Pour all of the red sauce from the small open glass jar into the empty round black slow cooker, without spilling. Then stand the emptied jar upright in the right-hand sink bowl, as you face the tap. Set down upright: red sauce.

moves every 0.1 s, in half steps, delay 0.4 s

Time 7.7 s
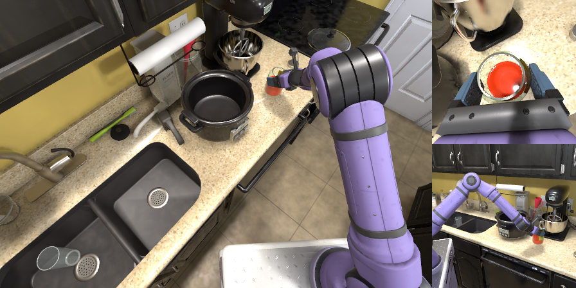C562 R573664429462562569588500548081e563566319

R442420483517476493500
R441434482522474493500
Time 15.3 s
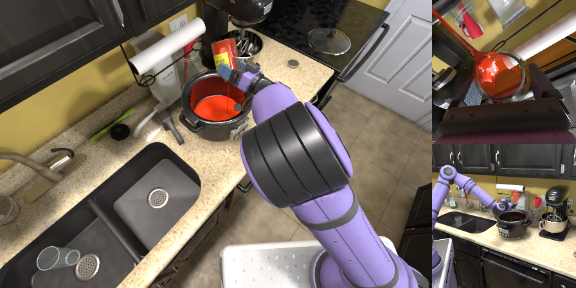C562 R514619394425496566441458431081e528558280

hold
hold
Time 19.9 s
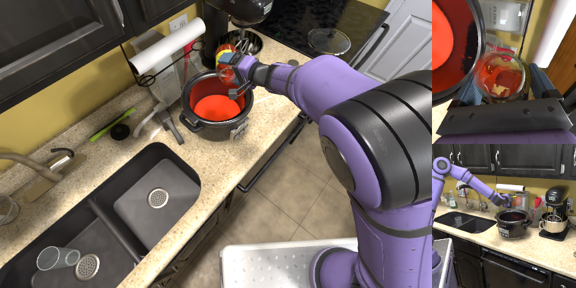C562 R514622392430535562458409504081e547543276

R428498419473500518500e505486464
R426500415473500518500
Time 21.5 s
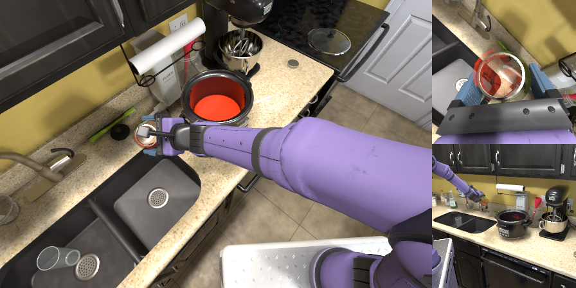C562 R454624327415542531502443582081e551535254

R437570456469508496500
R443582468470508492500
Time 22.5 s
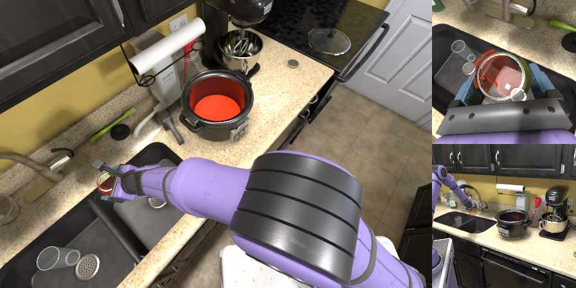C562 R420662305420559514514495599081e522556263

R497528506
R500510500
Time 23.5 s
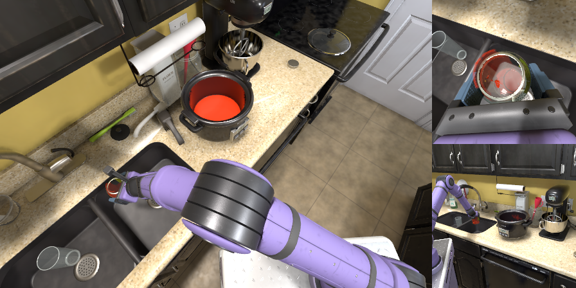C562 R414686309422562513517500599081e508574268

hold
hold
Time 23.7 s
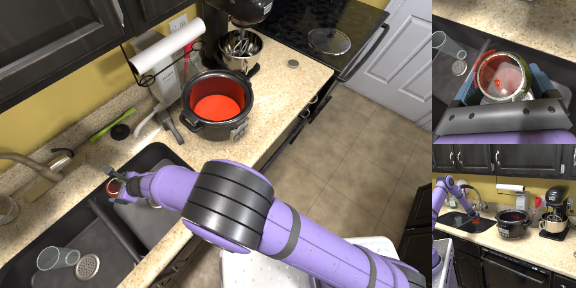C562 R414686309422562513517500599081e508574268

hold
hold
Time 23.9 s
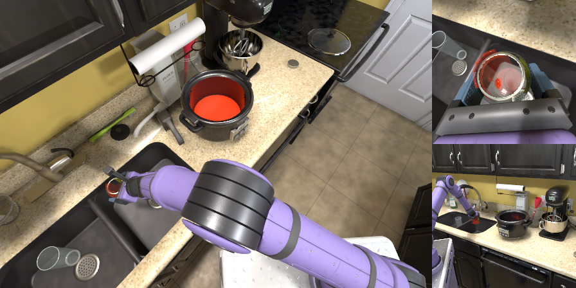C562 R414686309422562513517500599081e508574268

hold
hold
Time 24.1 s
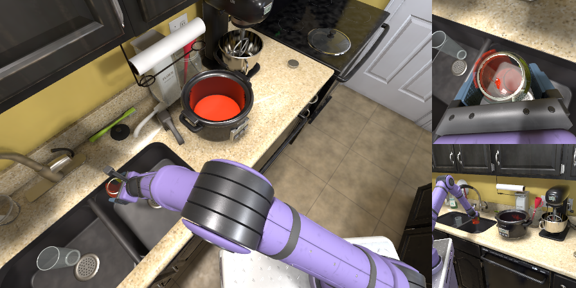C562 R414686309422562513517500599081e508574268

hold
hold
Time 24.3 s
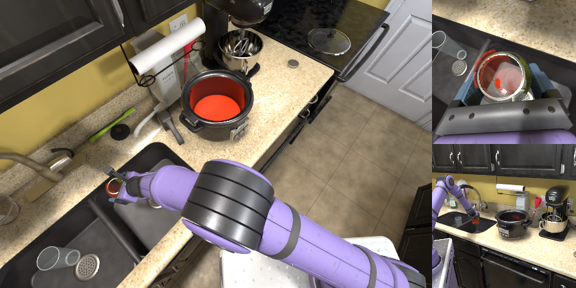C562 R414686309422562513517500599081e508574268

hold
hold
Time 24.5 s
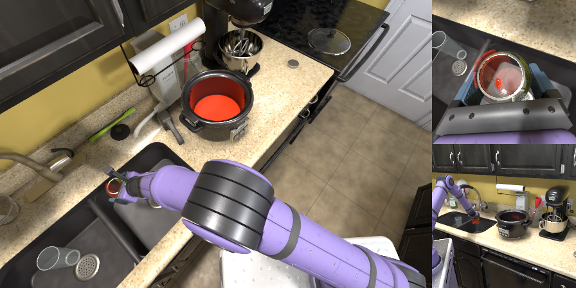C562 R414686309422562513517500599081e508574268

hold
hold
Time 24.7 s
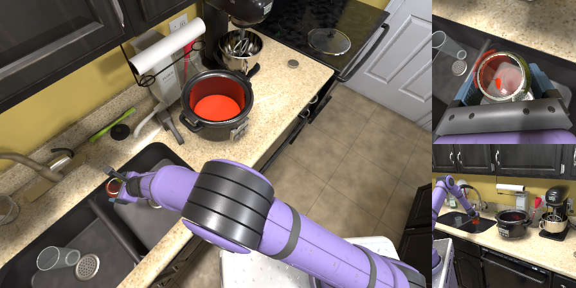C562 R414686309422562513517500599081e508574268

hold
hold
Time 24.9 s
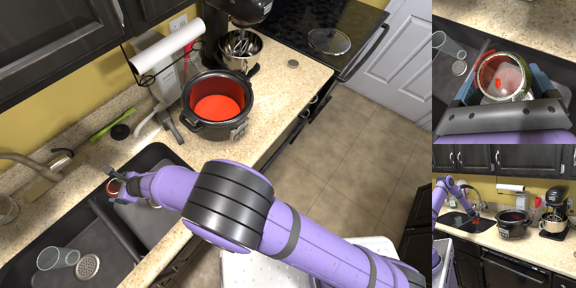C562 R414686309422562513517500599081e508574268

hold
hold
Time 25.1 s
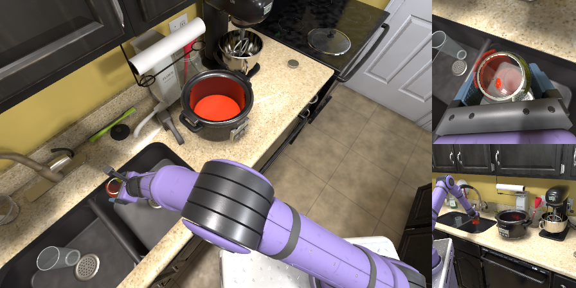C562 R414686309422562513517500599081e508574268

hold
hold
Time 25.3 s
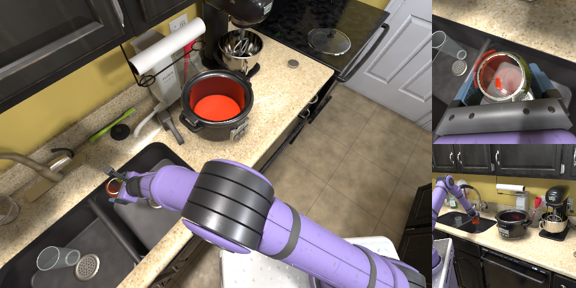C562 R414686309422562513517500599081e508574268

R501506499
R497518500
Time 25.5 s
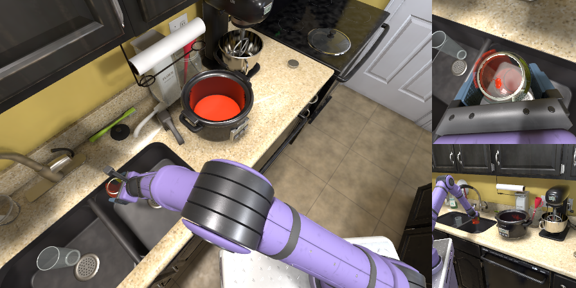C562 R414686309422562513517500599081e508574268

R492540500
R487560502
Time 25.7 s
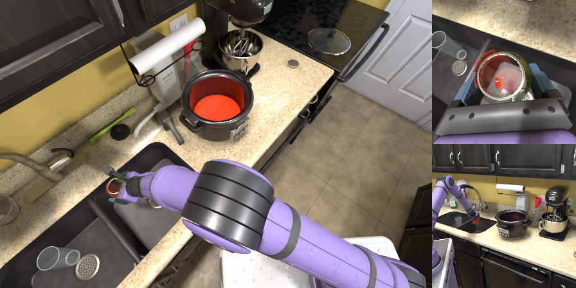C562 R414686309422562513517500599081e508574268

R486578504
R483588504
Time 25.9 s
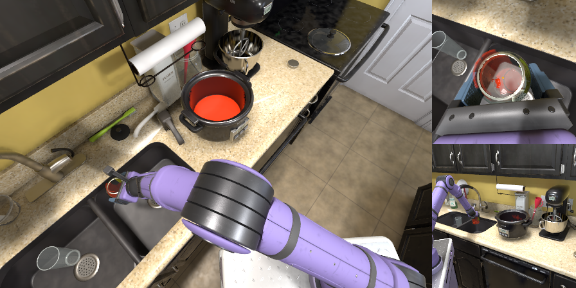C562 R414687309422562513517500599081e508574268

R486592501
R490588502
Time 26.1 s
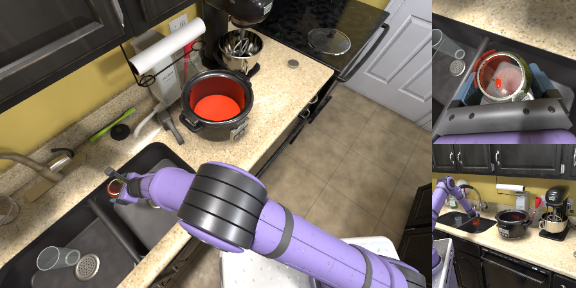C562 R413692310422562513517500599081e506578269

R496572502
R500554500
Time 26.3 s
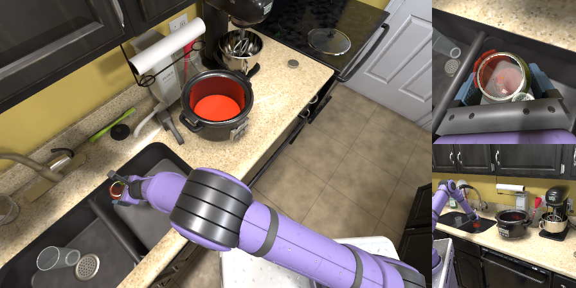C562 R411700310422562513517500599081e501585269

R501536499500500500500
R501526499
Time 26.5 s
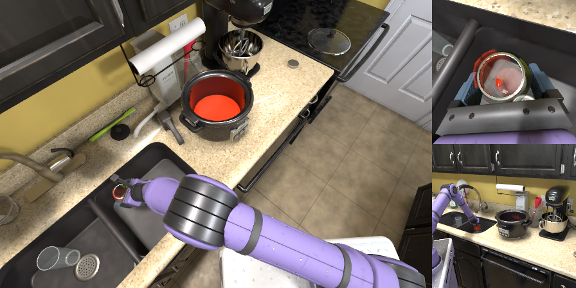C562 R409709311422562513517500599081e497595270

R501516499
R503510497
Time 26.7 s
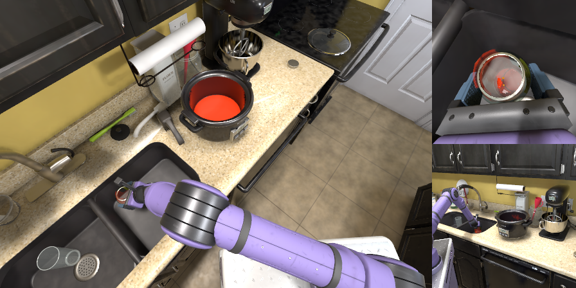C562 R408720311422562513517500599081e494602271

R504508498
R503504500
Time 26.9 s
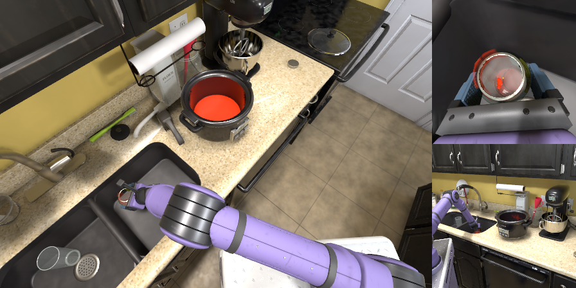C562 R408725311423562513517500599081e493606271

R501500499
hold
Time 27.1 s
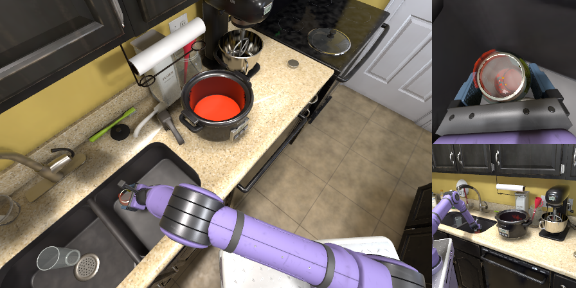C562 R408727311422562513517500599081e492608271

hold
R501500499500500500513
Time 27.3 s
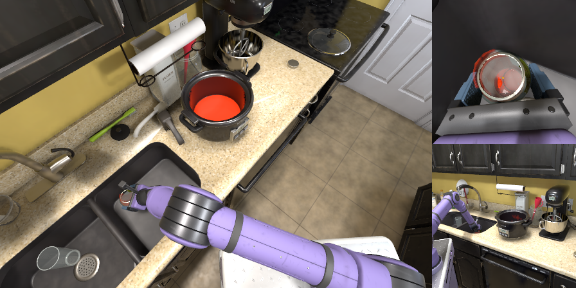C562 R408729311422562513517500599081e492610271

hold
hold
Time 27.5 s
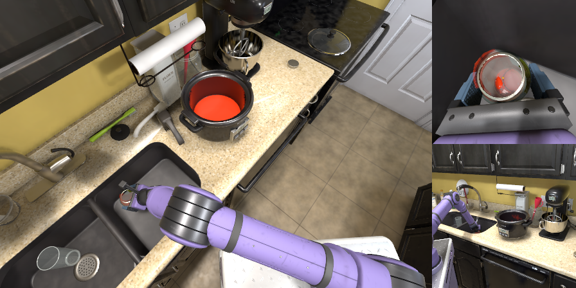C562 R408729311422562513517500599081e492610271

hold
R503494497
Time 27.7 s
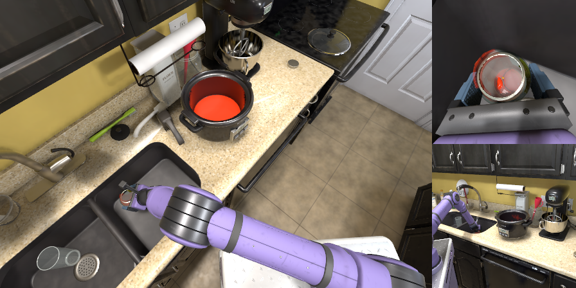C562 R408729311422562513517500599081e492610271

R506488497
R508476497
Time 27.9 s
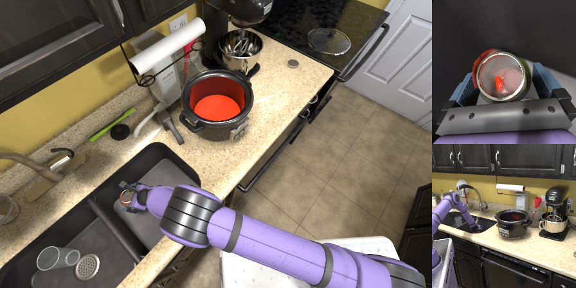C562 R408729311422562513517500599094e492610271

R514458496
R520442496
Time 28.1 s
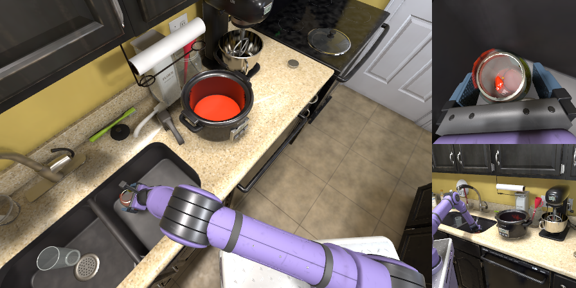C562 R408729311422562513517500599094e492610271

R527426494
R529414494
